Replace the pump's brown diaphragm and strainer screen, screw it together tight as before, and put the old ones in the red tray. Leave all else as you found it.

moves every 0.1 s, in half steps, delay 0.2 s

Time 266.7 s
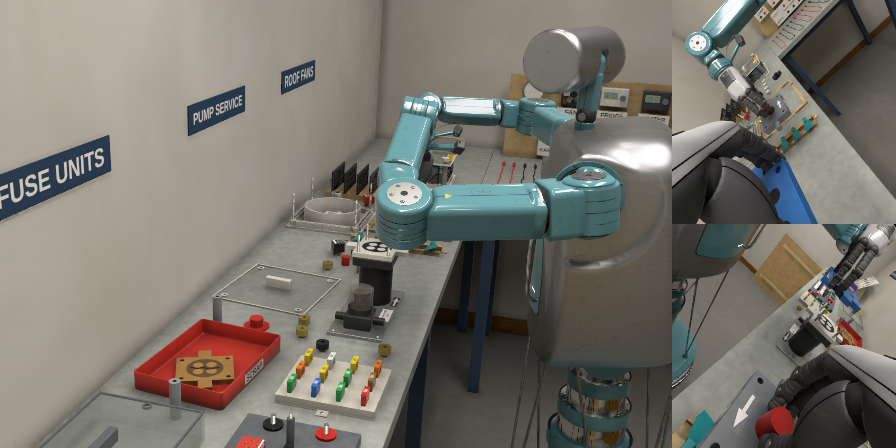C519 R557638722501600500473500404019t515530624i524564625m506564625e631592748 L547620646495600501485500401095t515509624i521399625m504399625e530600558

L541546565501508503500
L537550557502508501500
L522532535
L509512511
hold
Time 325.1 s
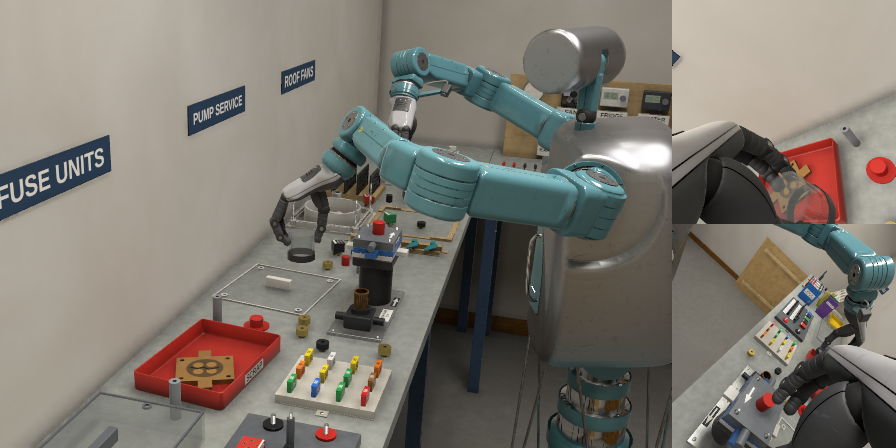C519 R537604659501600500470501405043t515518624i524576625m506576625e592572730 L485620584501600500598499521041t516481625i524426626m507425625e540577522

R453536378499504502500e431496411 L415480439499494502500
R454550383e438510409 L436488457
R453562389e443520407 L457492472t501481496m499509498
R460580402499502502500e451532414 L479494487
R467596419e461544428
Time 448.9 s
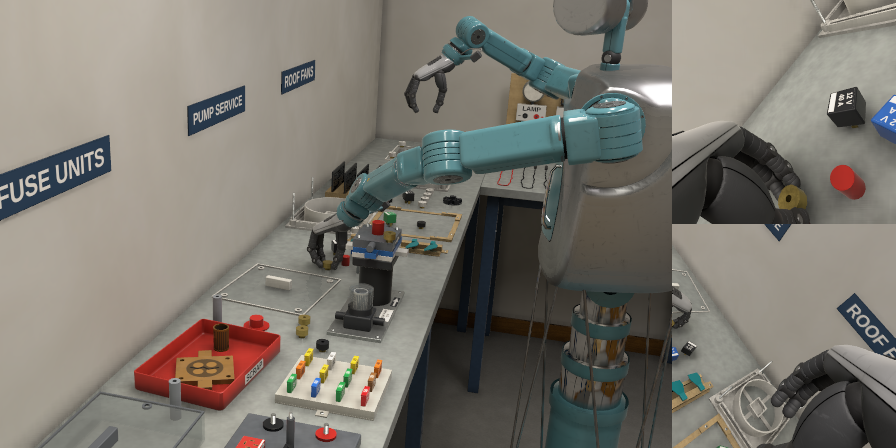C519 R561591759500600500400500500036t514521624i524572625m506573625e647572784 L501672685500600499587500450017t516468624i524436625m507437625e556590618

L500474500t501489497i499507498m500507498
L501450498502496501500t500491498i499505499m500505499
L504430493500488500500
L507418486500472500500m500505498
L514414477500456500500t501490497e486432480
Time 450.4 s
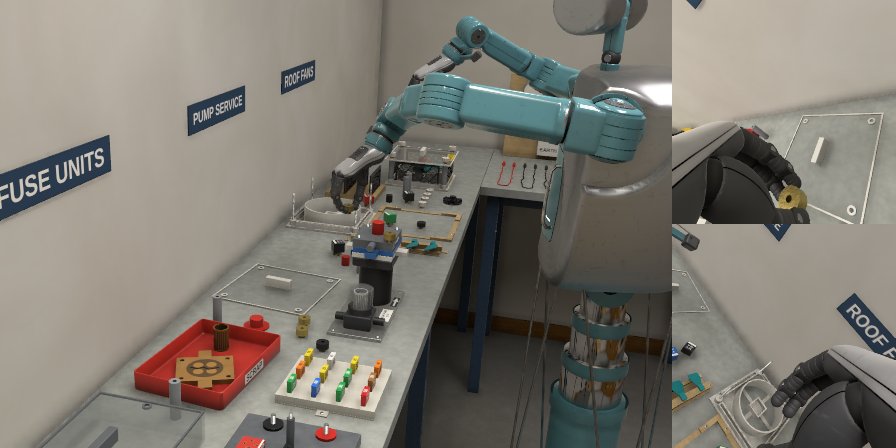C519 R561591759500600500400500500036t514521624i524572625m506573625e647572784 L512630667500600501580499560016t515469624i524437626m506438625e552562614

L527472458500420500500
L527480458501420498500e504490508
L524492460499426497500e505482510
L522510467499436497500e503494503
L517528476500454500500e499504502
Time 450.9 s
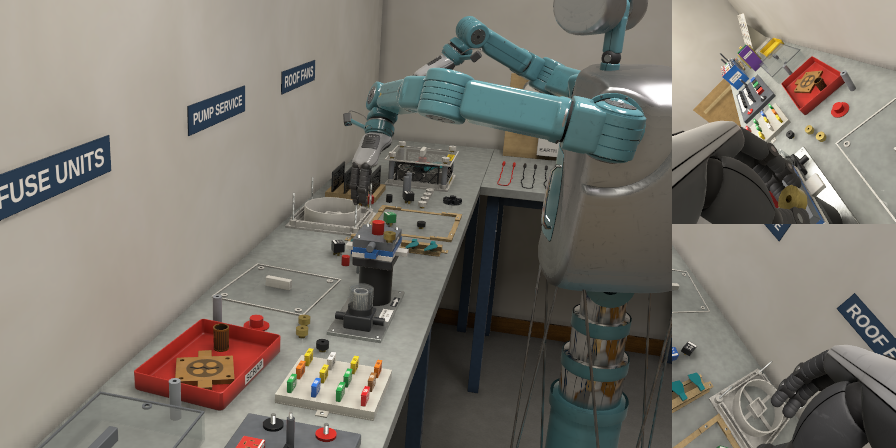C519 R561591759500600500400500500036t514521624i524572625m506573625e647572784 L519622656500600501521499598016t515469624i524437626m506438625e553560616

L506538487500476500500e501510504
L501530496e502508507
L500516500
hold
hold
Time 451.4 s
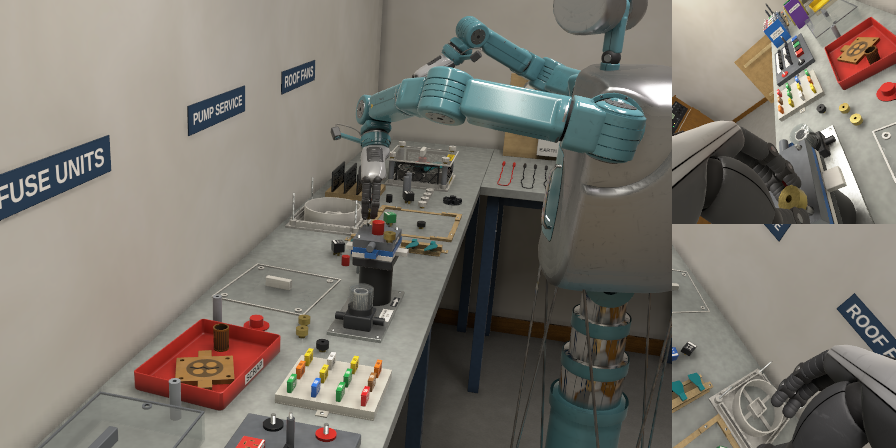C519 R561591759500600500400500500036t514521624i524572625m506573625e647572784 L521629652500600501493499600016t515469624i524437626m506438625e553560617

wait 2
L501502503498500499500
L501506503
L500508500i498508497
L500508500
L500508500t501488497i498506498m500506498
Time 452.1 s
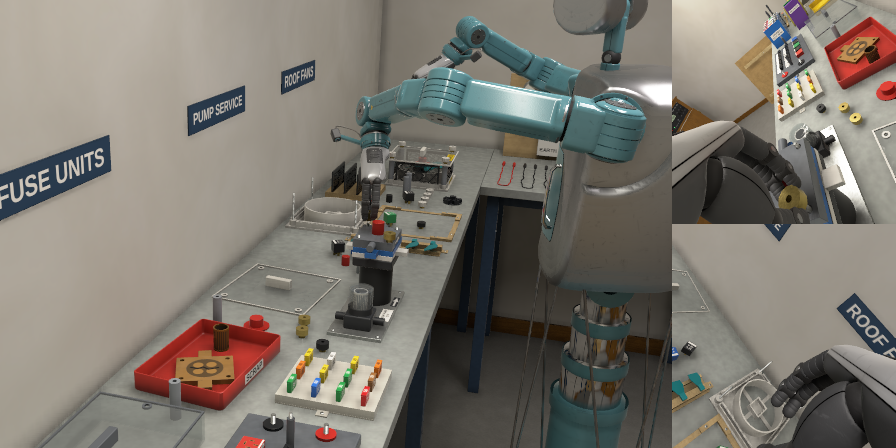C519 R561591759500600500400500500036t514521624i524572625m506573625e647572784 L522630652500600500493500600016t515469624i524437626m506438625e553561618

L500508500t501490497i499505498m500504498
L500508500
hold
L500500500t501489497m500505499
Lt501488496i499507498m500505498
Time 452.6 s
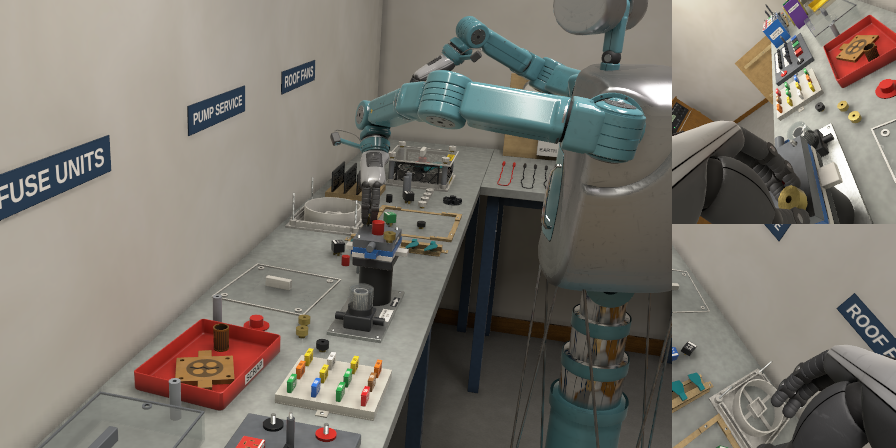C519 R561591759500600500400500500036t514521624i524572625m506573625e647572784 L521632652500600500493500600016t515469624i524437625m506438625e553563618

hold
Lt501488497
hold
hold
Lt501490498i498505499m500504499
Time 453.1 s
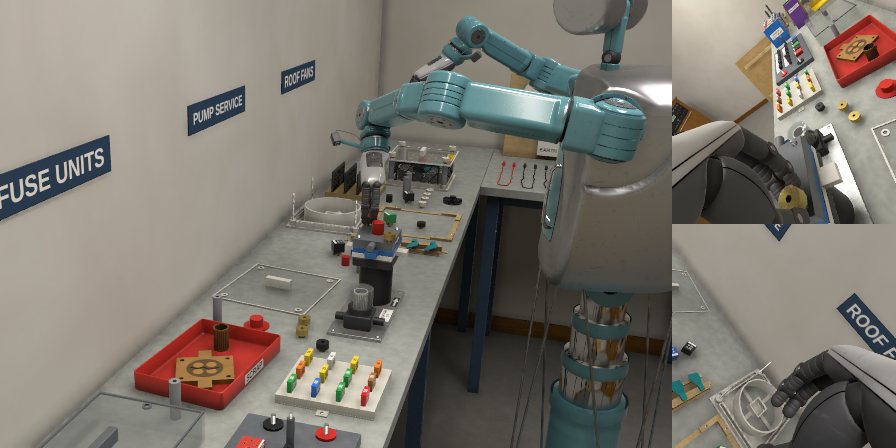C519 R561591759500600500400500500036t514521624i524572625m506573625e647572784 L522632652500600500493500600016t516469624i524437625m507438625e553563618

Lt501490497
L498500499
L499502497
hold
L501502498i499506498
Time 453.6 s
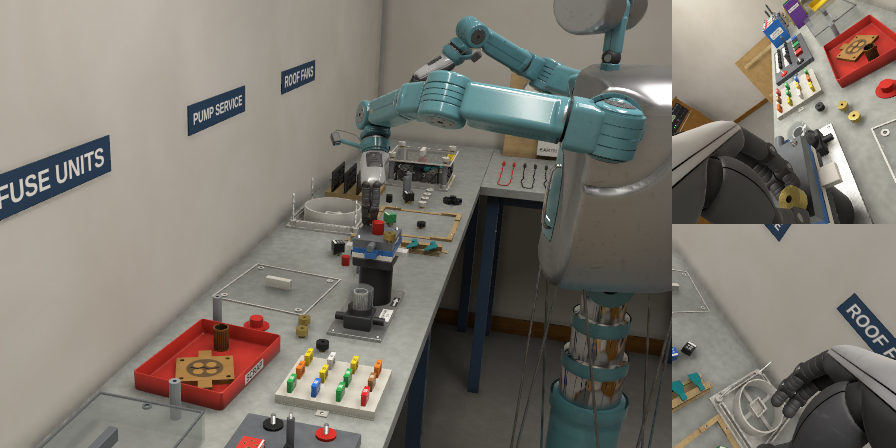C519 R561591759500600500400500500036t514521624i524572625m506573625e647572784 L521632652500600500493500600017t516469624i524436625m507438626e553563618

Lt501488496i499507498m500505498
L503500499t501486496
Lt501485496i499507498m499506498
L502502501
hold
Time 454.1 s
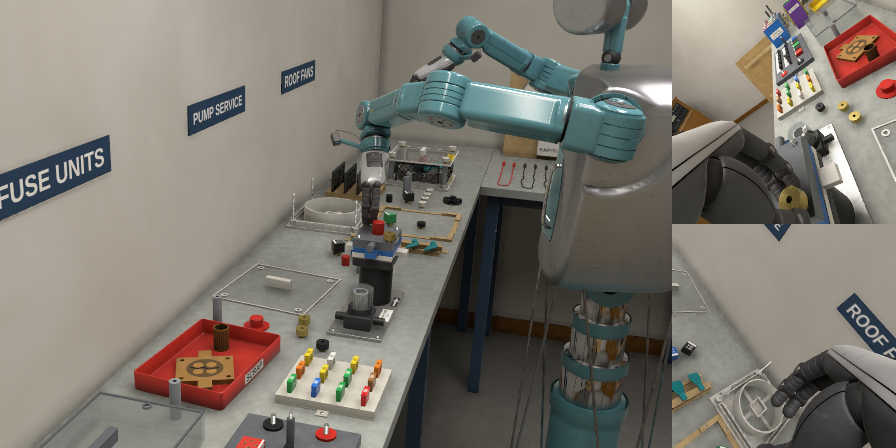C519 R561591759500600500400500500036t514521624i524572625m506573625e647572784 L522632652500600500493500600016t516469624i524437625m507439625e553562618

L501502503
hold
hold
L499500502
L497500501
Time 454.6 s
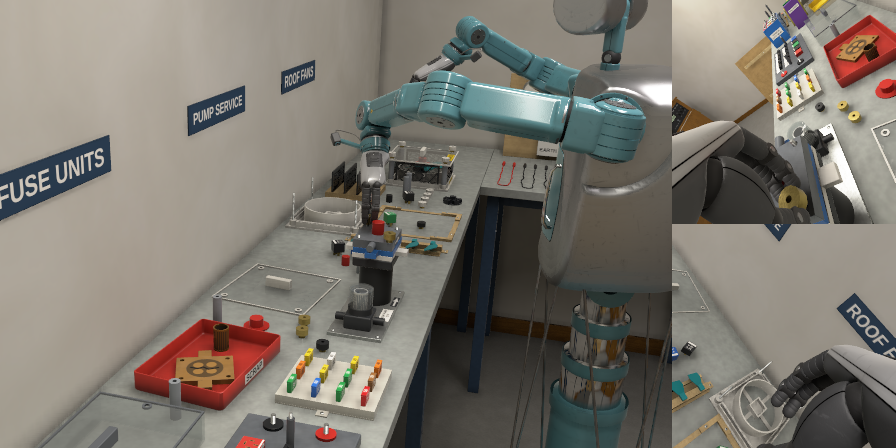C519 R561591759500600500400500500036t514521624i524572625m506573625e647572784 L522632652500600500493500600016t516469624i524437625m506439626e553563618

L498500499t500489496m500505497
Lt500491497i499506498
Lm501504498
L501502498
Li499505499
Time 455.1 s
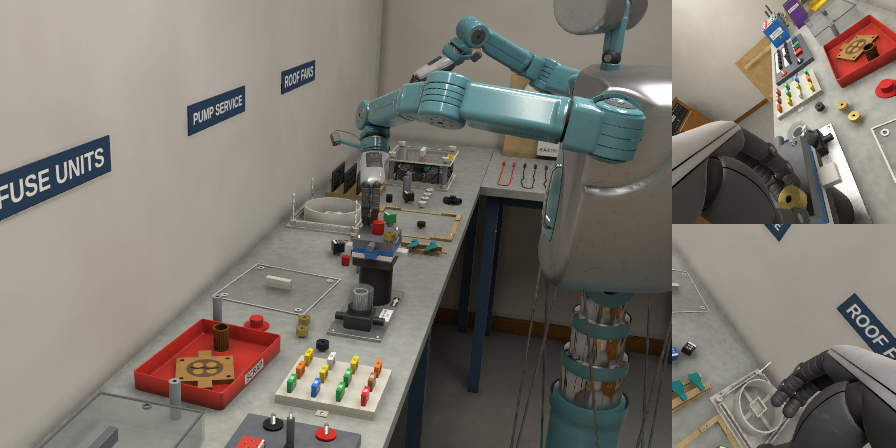C519 R561591759500600500400500500036t514521624i524572625m506573625e647572784 L521632652500600500493500600016t516469624i524437625m506438625e553563619

Lt499489497
Lt500488496i499506498
Lt500486496i499507498m500505498
Lm500506498
L500502500
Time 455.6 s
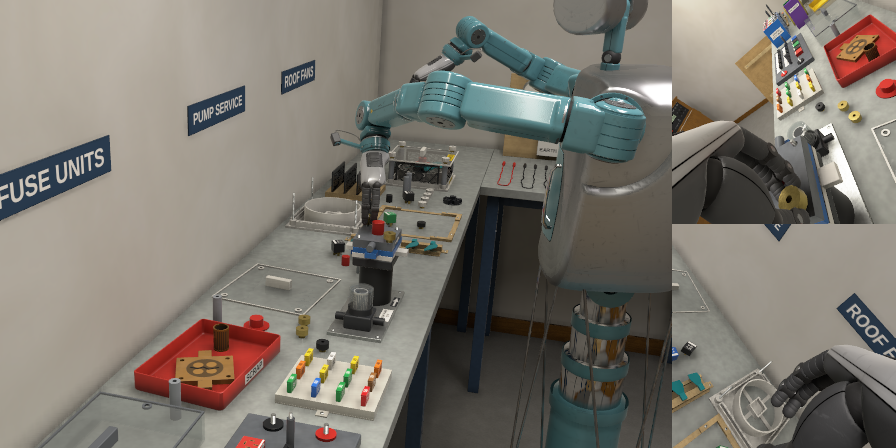C519 R561591759500600500400500500036t514521624i524572625m506573625e647572784 L522632652500600500493500600016t516469624i524437625m507438625e553563618

L500504500i498507498
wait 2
L500504500502516501500
L500506500502536501500
L500504500502568501500
L498504499503594499500e492458451
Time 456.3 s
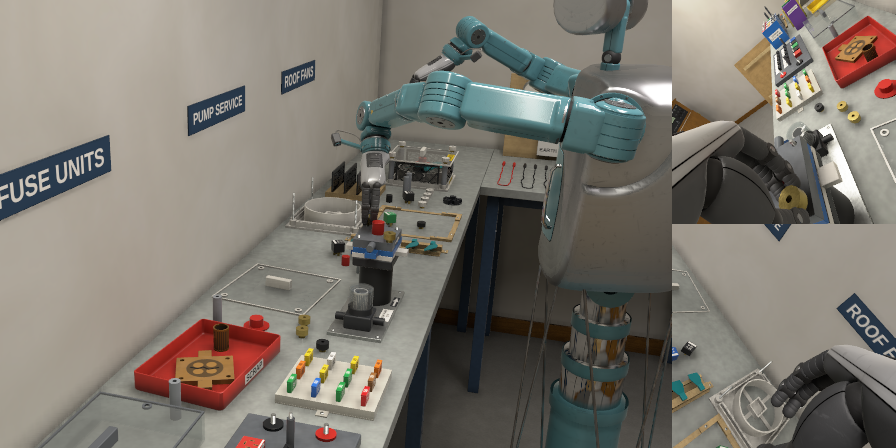C519 R561591759500600500400500500036t514521624i524572625m506573625e647572784 L522632652500600499497501600016t516468624i524437625m507439626e553562618

L500504500501610498500
L501504498500614500500e488478424
L500504500503614499500
L498504499503612499500
L500504500500612500500e500482407
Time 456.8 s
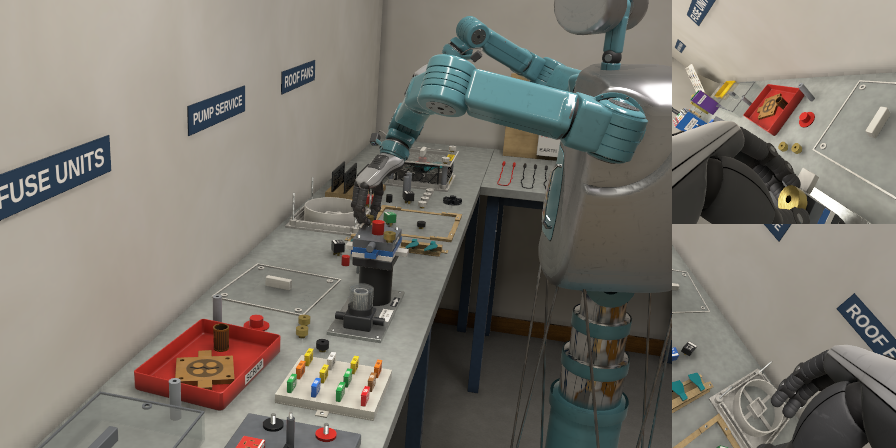C519 R562591759500600500400500500036t514521624i524572625m506573625e648572784 L522632651500600499570501571016t516469624i524437625m507438625e551554605

L500504500500614500500
L500504500501614498500e512492403
L501504498501612498500
L501504498500600500500e516488440
L501504498500590500500
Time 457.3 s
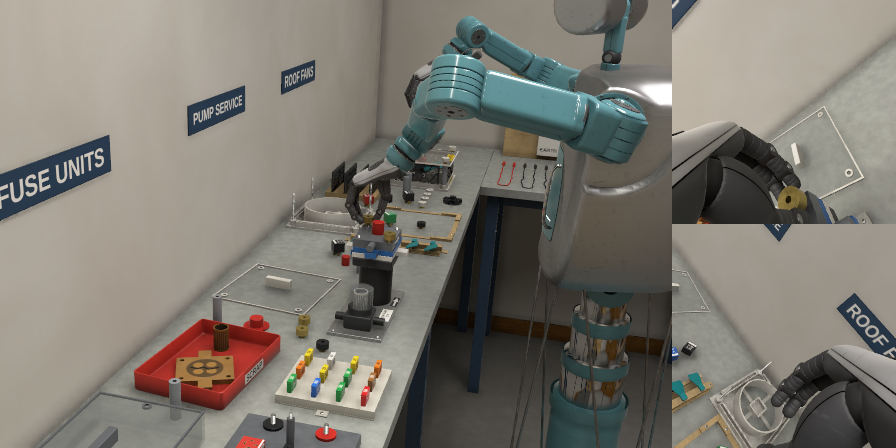C519 R561591759500600500400500500036t514521624i524572625m506573625e647572784 L522632651501600500598499478016t515469624i524437625m507438625e552551581

L501504498501580498500
L500504500503566499500
L498504499502554501500e498512493
L498504499500550500500e492554474
L498504499500550500500e493576464
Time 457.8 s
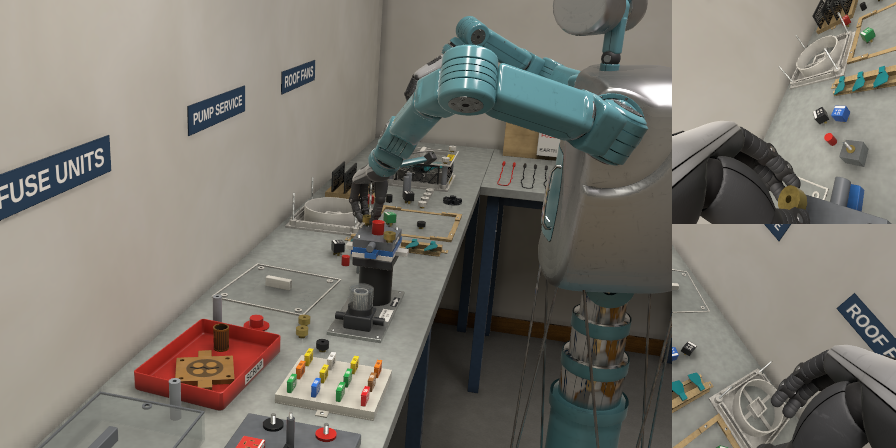C519 R561591759500600500400500500036t514521624i524572625m506573625e647572784 L521632651501600500555499416016t515469624i524437625m507438625e555546573

L498504499500558500500e492592474
L498504499500570500500e489606494
L498504499501582498500
L498504499501594498500
L500504500500606500500
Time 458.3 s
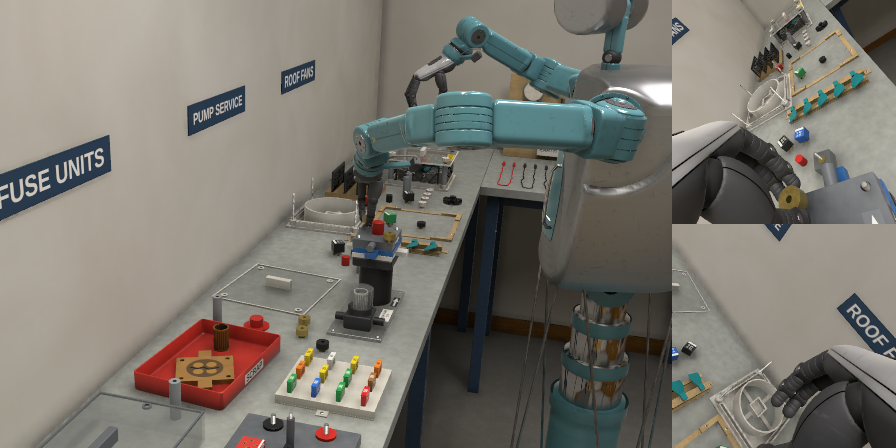C519 R562591759500600500400500500036t514521624i524572625m506573625e647572784 L521632651500600499507499400016t516469624i524437625m507439625e553565567

L500504500502612501500
L499504502501614498500
L499506502501614498500e499502645
L500504500500610500500t499489497i499506498m500505498
L500504500499580502500t499496499i500502499m500502499
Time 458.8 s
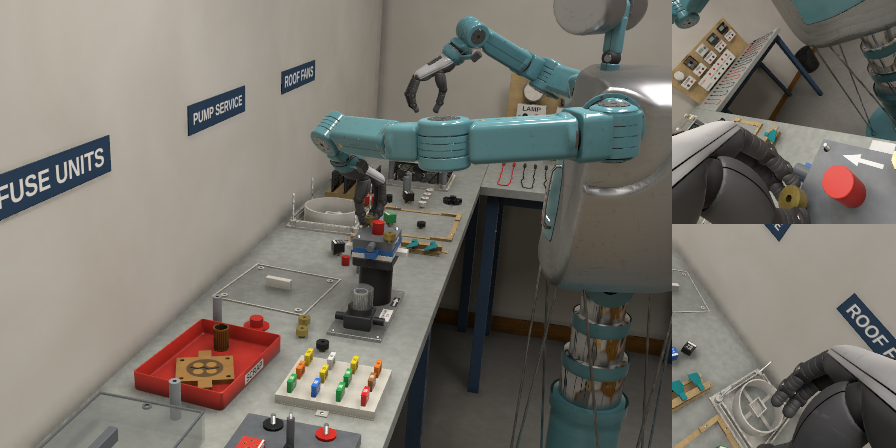C519 R561591759500600500400500500036t514521624i524572625m506573625e647572784 L521632651500600500424500435016t516469624i524437625m507438625e549576589

L500504500498544499500t500501500i500499500m500499500
L500504500498518499500t500501500
Lt500502500i500498500m500498500
Lt500502500i500498500m500497500
Lt500505500i500495500m500494500
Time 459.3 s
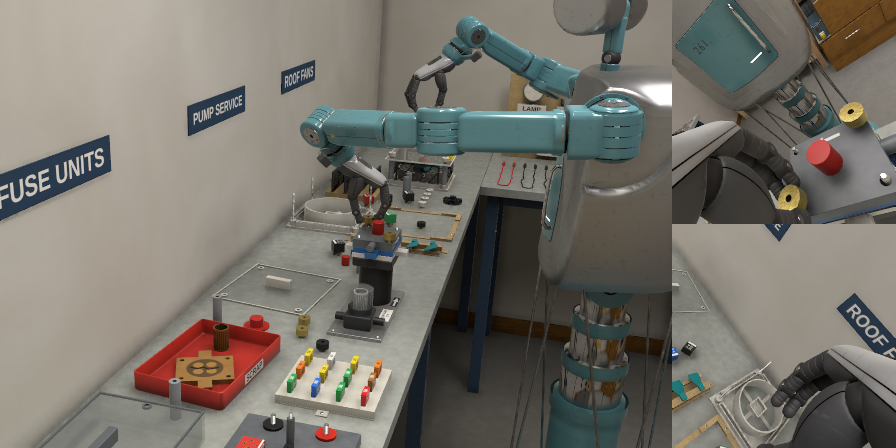C519 R561591759500600500400500500036t514521624i524572625m506573625e647572784 L521633652501600500401501489019t516470624i524435625m507437625e551576612

Lt499504500m500493500
Li500498500m500496500
L500500500500480500500m500499500
L500498500499436502500m500501500e482494409
L499498497500400500500
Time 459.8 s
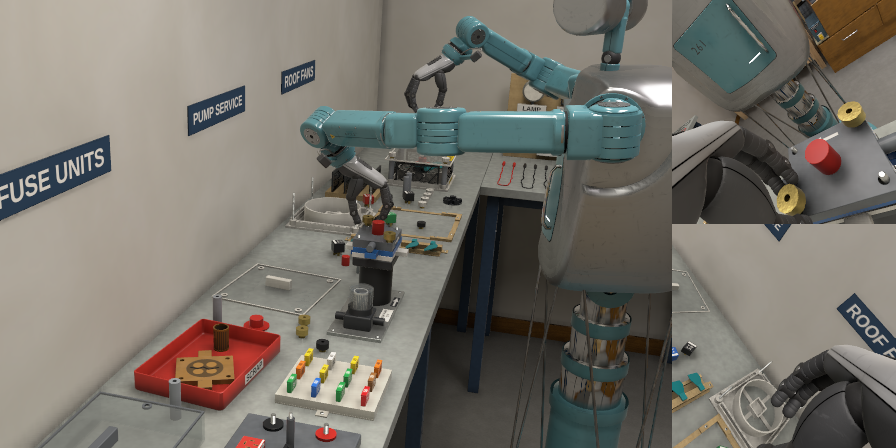C519 R561591759500600500400500500036t514521624i524572625m506573625e647572784 L521633652501600500401501489030t516475624i524430625m507430625e551576612

L501496496502386501500e492490349
L503496499502384501500
L502494501503382499500e515476376
L502494501503390499500
L503496499502404501500e519452432
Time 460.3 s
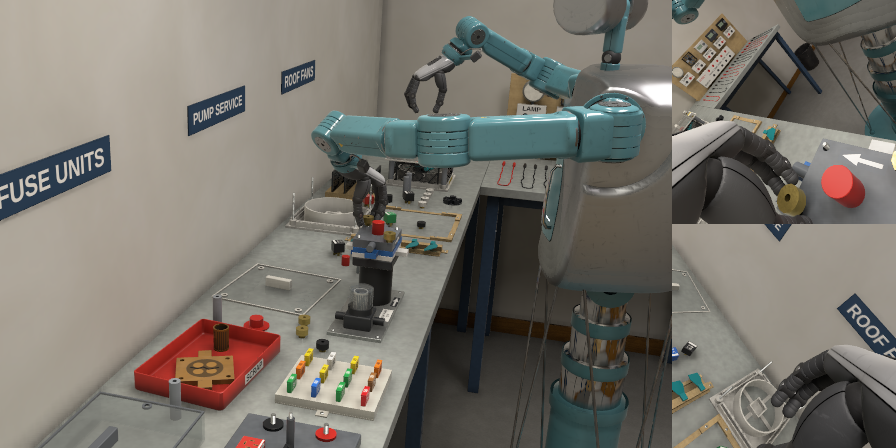C519 R561591759500600500400500500036t514521624i524572625m506573625e647572784 L521633651499600499440499420030t515475624i524431625m507431625e549574582

L502498501502414501500
L501498503503424499500
L502500501503432499500e506440502
Re496506499 L502500501501438498500e504450506
L502498501501438498500e502480505
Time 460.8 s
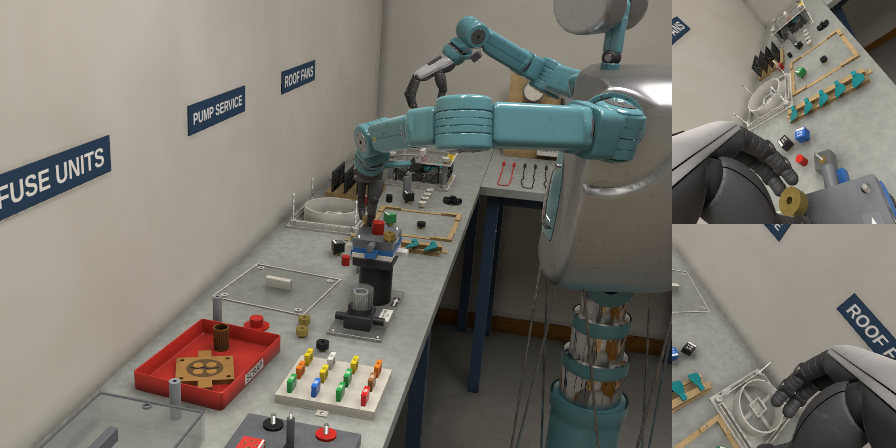C519 R561591759500600500400500500036t514521624i524572625m506573625e647572784 L522632652500600499521499402030t515475624i524431625m507431625e554562566

L499498502500432500500
L500502500500424500500
L497498501499416502500
L497498503499404502500e483510549
Re502496501 L497498503500392500500e480500578
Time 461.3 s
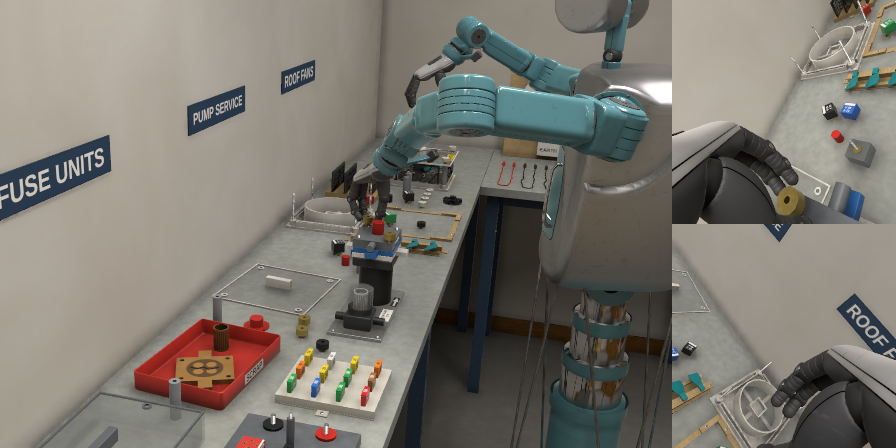C519 R562591759500600500400500500036t514521624i524572625m506573625e647572784 L522632651501600499573499431030t515475624i524431625m507431625e554557568

L499498502500386500500
L497498501499384502500
L500502500499384502500e492518603
L500502500498384499500
L499502502498384499500
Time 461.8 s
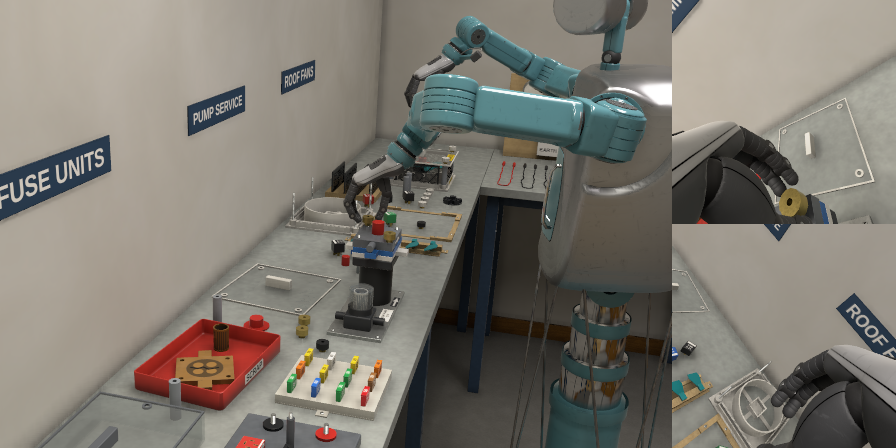C519 R561591759500600500400500500036t514521624i524572625m506573625e647572784 L521631652500600500598500520030t515475624i524431625m507431625e549559587

L499502502498384499500e509534584
L501504498498386499500e515516581
L501502498500390500500t500498500i500502500m500503500e517504574
L500500500500420500500t500495500i500505500m500505500
L499498502500458500500m500505500
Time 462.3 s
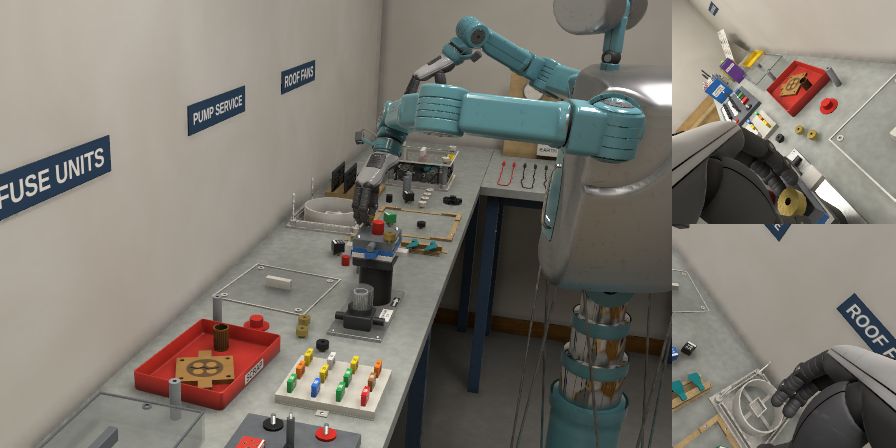C519 R561591759500600500400500500036t514521624i524572625m506573625e647572784 L521632652501600500532500595030t515475624i524431625m507431625e550566610

L504502499500484500500t500495500i500505500m499500500
L504502499t500498500i500502500m499501500
Lt500497499m499503499
Lt500493498i499503499m499505498
Lt501488496i499505498m498508497
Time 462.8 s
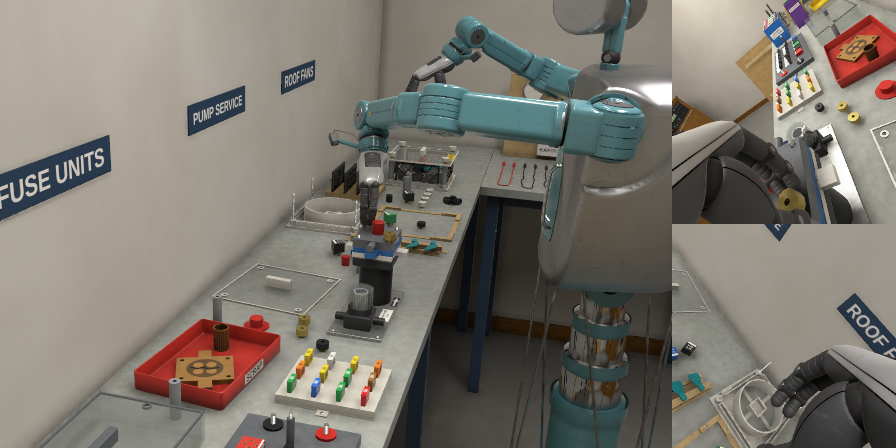C519 R561591759500600500400500500036t514521624i524572625m506573625e647572784 L521632652500600500492500600019t516470625i524437625m508435626e552567617

L504502501502522501500e496484492
L504502501502564501500t500488496i499505498m498509497
L503502499503600499500i499505499
L503502499501616498500t498489497
L503502499500618500500t497489497e491458427
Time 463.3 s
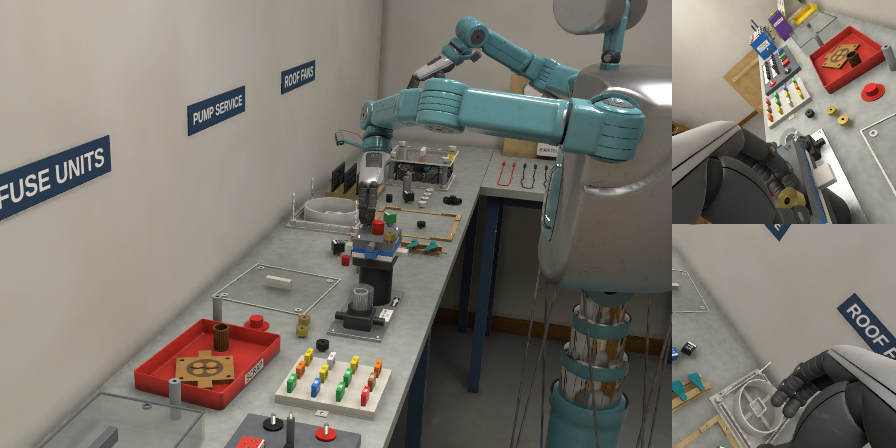C519 R561591759500600500400500500036t514521624i524572625m506573625e647572784 L521632652500600500512500599015t518467623i524438625m506436625e552564615

L503502499500618500500
L503502499501620498500
L503502497501620498500e502476401
L503502497501620498500
L501502496501618498500t496488496m501506498e513490394
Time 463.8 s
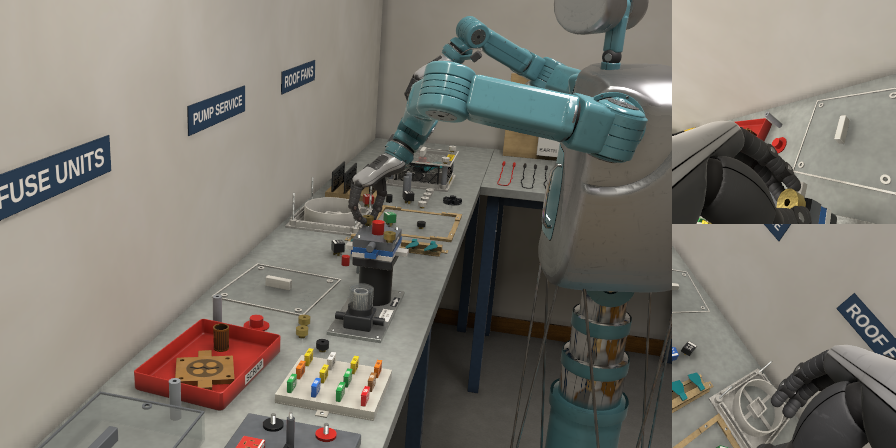C519 R562591759500600500400500500036t514521624i524572625m506573625e648572784 L521632652500600500591500541015t517468624i523439625m506437625e550555595

L502502494502616501500
L502502494502614501500e520488431
L502504494500606500500e517474463
L499502496502584501500
L497502497502564501500
